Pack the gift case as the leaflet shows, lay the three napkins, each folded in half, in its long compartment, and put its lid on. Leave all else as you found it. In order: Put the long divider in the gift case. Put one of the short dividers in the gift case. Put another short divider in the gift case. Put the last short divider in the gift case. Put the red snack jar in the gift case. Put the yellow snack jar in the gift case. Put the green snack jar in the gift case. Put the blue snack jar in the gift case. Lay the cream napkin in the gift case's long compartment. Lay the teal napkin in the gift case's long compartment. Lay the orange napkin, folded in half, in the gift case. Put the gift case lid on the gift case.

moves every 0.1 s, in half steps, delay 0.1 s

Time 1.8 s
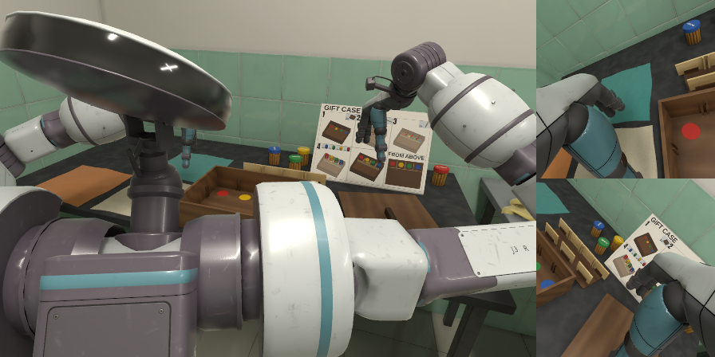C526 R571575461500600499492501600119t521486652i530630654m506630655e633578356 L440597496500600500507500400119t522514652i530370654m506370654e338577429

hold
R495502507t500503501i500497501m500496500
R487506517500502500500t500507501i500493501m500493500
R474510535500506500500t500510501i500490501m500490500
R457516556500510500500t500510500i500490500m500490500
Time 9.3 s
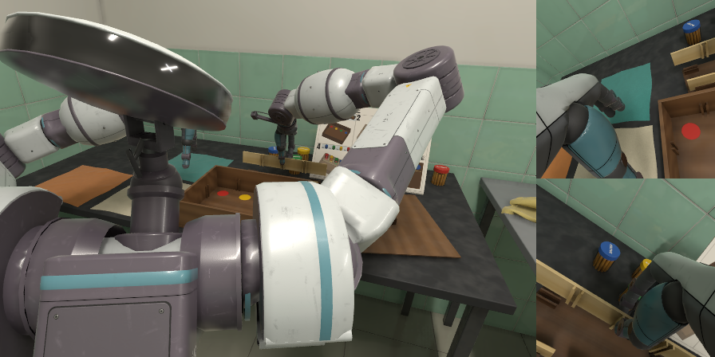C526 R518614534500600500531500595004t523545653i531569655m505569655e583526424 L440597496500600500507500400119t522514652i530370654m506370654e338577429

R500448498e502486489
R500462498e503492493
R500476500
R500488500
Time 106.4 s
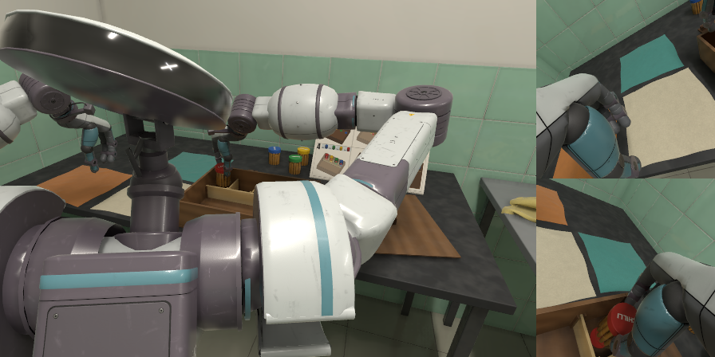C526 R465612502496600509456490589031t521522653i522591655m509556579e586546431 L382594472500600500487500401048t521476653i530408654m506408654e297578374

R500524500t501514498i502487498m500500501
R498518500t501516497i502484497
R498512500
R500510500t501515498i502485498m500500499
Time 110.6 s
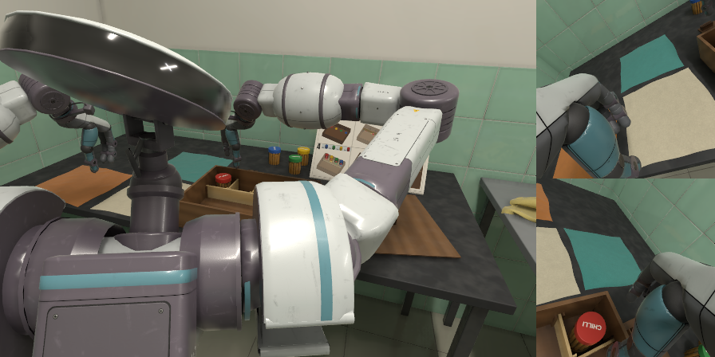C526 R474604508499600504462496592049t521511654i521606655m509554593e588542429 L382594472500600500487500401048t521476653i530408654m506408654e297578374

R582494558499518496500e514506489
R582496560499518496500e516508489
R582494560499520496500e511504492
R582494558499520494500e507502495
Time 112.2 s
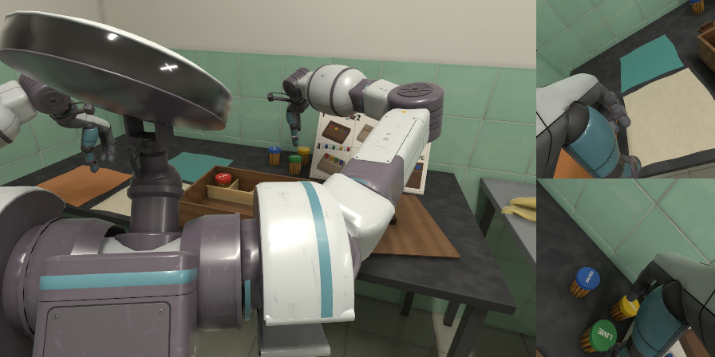C526 R530603558511599498507501600051t521509654i521607655m509554593e583545433 L382594472500600500487500401048t521476653i530408654m506408654e297578374

R533514559501508496500
R532518553
R527522546
R523524539502502498500e477524520
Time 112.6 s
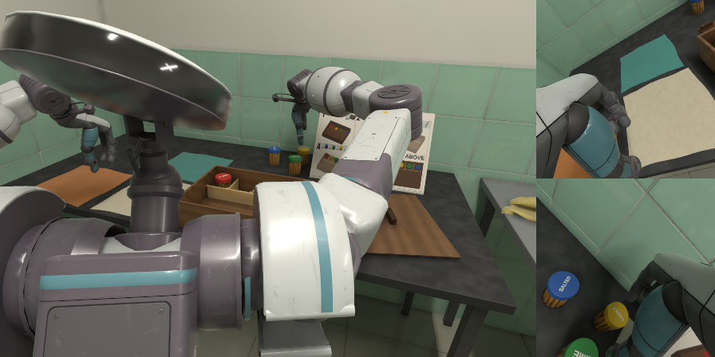C526 R538605570513599497511501599051t521509654i521607655m509554593e575547439 L382594472500600500487500401048t521476653i530408654m506408654e297578374

R516522532e483524517
R510514523
R506510513
R503502506
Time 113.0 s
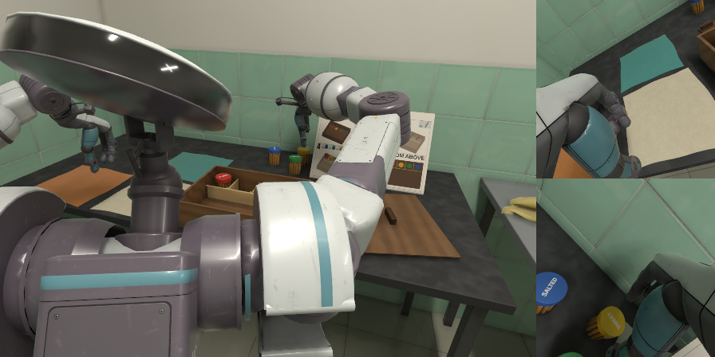C526 R541609576514599498512501599051t521509654i521607655m509554593e571551442 L382594472500600500487500401048t521476653i530408654m506408654e297578374

R502502502
hold
hold
R500504502
R501510504
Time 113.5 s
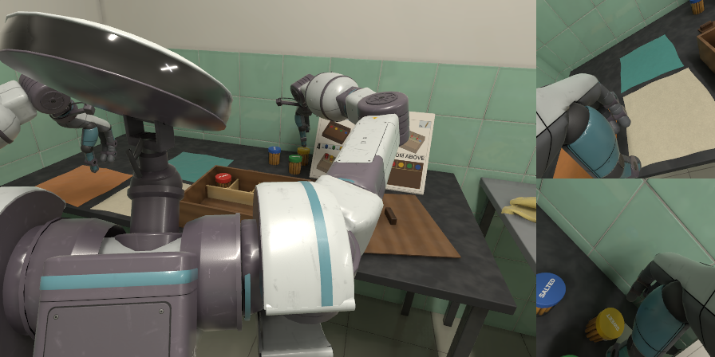C526 R541610576514599498512500599051t521509654i521607655m509554593e570552443 L382594472500600500487500401048t521476653i530408654m506408654e297578374

R503518508
R504524509
R502526510
R501524506
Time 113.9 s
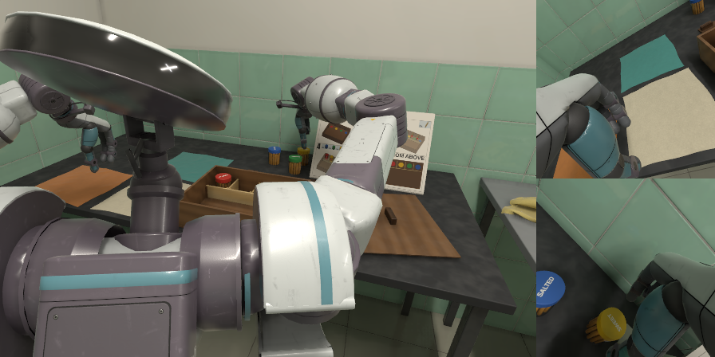C526 R542613577514599498512500599051t521509654i521607655m509554593e569553444 L382594472500600500487500401048t521476653i530408654m506408654e297578374

R501522504
R500524502
R500524500
R500522500
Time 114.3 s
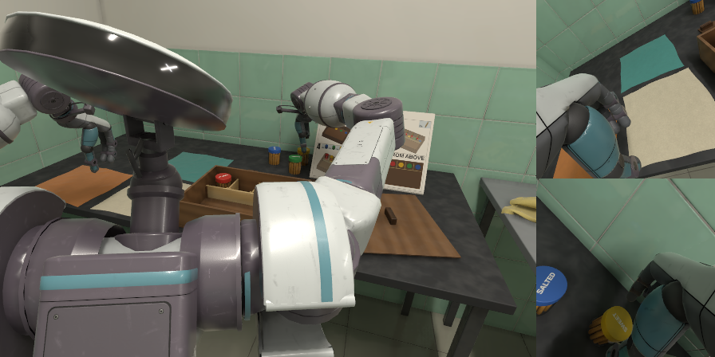C526 R542618578514599498512500599051t521509654i521607655m509554593e569556445 L382594472500600500487500401048t521476653i530408654m506408654e297578374

R500516500
R500512500
hold
R500502500
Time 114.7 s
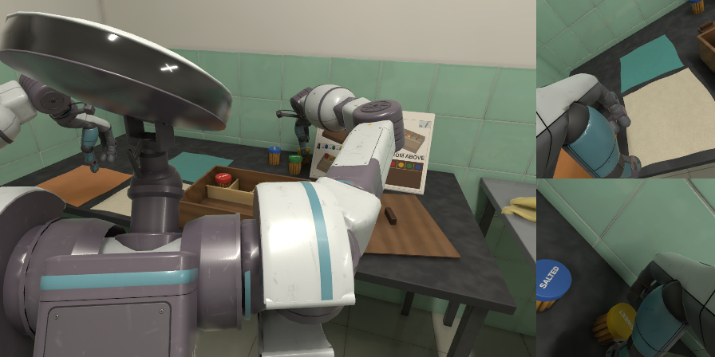C526 R542622578514599498512500599051t521509654i521607655m509554593e569557445 L382594472500600500487500401048t521476653i530408654m506408654e297578374

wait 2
Rt500503500i500498500
Rt500507500i500495500
Rt500510500i500492500
Rt500511500i500490500
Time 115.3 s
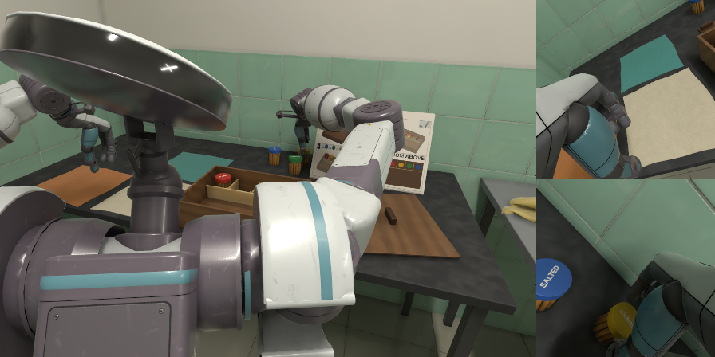C526 R542622578514599498512500599045t521514654i521603655m509554593e569557445 L382594472500600500487500401048t521476653i530408654m506408654e297578374

Rt500510500i500489500
Rt501502499i501496499m500500499
Rt501508499i501491499m500500497
Rt501514497i502485497m500499496
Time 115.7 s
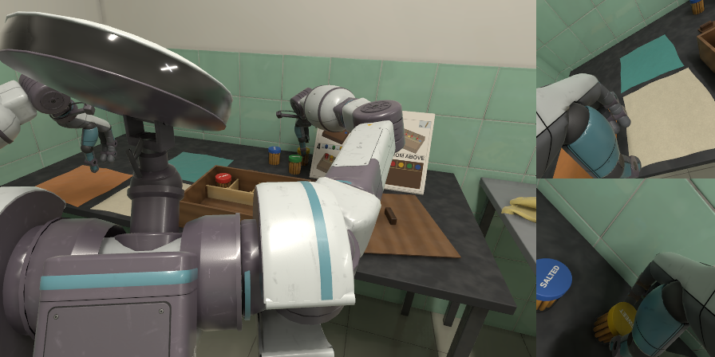C526 R542622578514599498512500599032t521522653i522594654m509554592e569557445 L382594472500600500487500401048t521476653i530408654m506408654e297578374

Rt501516497i502485497m500500496
Rt501518497i502483497m500500496
Rm500500496
Rm500500496
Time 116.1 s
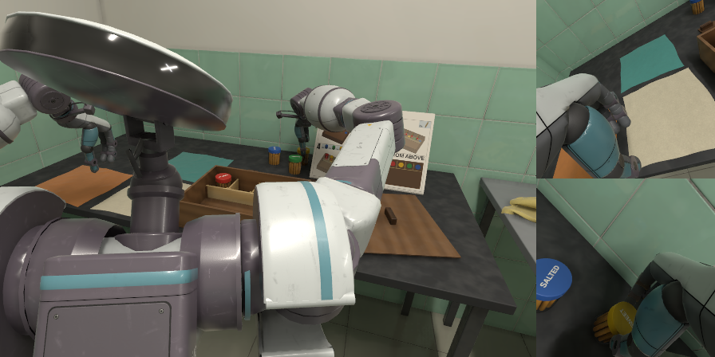C526 R542622578514599498512500599029t521524653i522592654m509554587e569557445 L382594472500600500487500401048t521476653i530408654m506408654e297578374

Rm500500496
R500498500
R500496500m500500496
R500492500
